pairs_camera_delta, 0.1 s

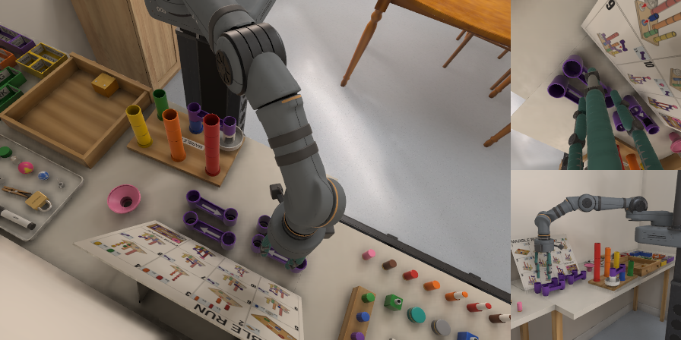R 58 193 716, -10 49 86, -43 76 -49, 56. Base. Camera 791, 11 -48 -87

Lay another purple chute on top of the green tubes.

position x=-2 y=+13 z=+24 | base forward=+0 left=+0 turn_left=+0.0
